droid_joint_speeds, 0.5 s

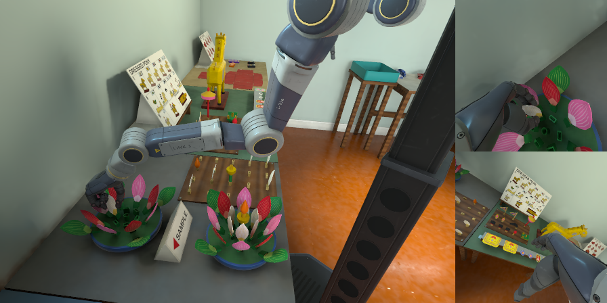R joints 0 105 98 110 -74 -103 -133, 362 -400 401, 0 0 -100, 91 42 0, 96, tips 15 -12 123, 21 106 124, 4 106 125, -13 107 122, -28 104 102. L joints 3 22 53 67 -7 -48 -17, 459 487 76, -3 -3 -100, -78 -62 4, 19, tips 15 -30 124, 24 -64 125, 6 -64 125, -10 -40 65, -22 -40 59. Torso joints 706. Base. Camera -132 666 604, 57 -63 -53, -72 -69 5

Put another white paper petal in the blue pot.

[0.00, 0.00, 0.00, 0.00, 0.00, 0.00, 0.00, 0.00, 0.000, 0.000, 0.000, 0.000, 0.000, 0.000, 0.000, 0.000, 0.000, 0.000, 0.000, 0.000, 0.000, 0.000, 0.000, -0.06, 0.03, -0.03, 0.31, -0.04, -0.32, 0.06, 0.80, 0.000, 0.000, 0.000, 0.000, 0.000, 0.000, 0.000, 0.000, 0.000, 0.000, 0.000, 0.000, 0.000, 0.000, 0.000, 0.000, 0.000, 0.000, 0.000]
